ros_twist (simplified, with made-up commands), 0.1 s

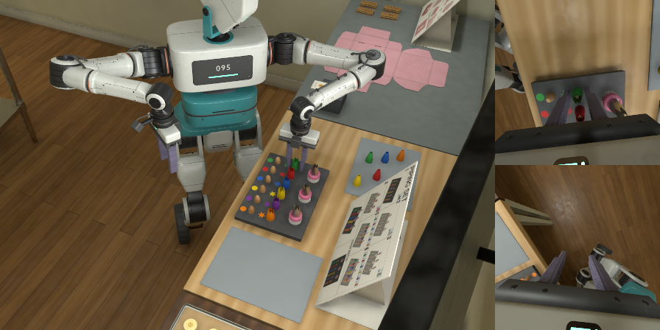R 381 -220 175, 0 0 -100, -94 -34 0, 57. L 341 222 32, 0 1 -100, 57 82 1, 37. Base. Camera 1446 -227 1223, -68 17 -71, 22 98 2

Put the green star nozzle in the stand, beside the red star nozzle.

right_twist: {linear: {x: 0.000, y: 0.000, z: 0.000}, angular: {x: 0.00, y: 0.00, z: 0.00}}
right_gripper: {position: 0.057}
left_twist: {linear: {x: -0.001, y: 0.000, z: 0.003}, angular: {x: 0.00, y: 0.00, z: 0.00}}
left_gripper: {position: 0.045}
cmd_vel: {linear: {x: 0.000, y: 0.000}, angular: {z: 0.00}}
